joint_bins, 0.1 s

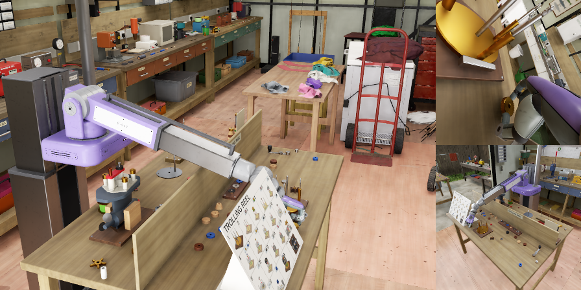R joints 2 75 269 20 -37 -61, 894 7 12, 22 -26 -94, 76 65 0, 12, tips 17 25 104, 17 71 105, 7 33 75, -8 29 69, -18 31 61. Torso joints 701. Base. Camera 1161 -1478 907, -33 87 -36, 94 35 0

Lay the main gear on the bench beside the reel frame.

128 127 128 128 129 127 0 128 128 128 128 128 128 128 128 128 128 128 128 128 128 128 128 128 128 128
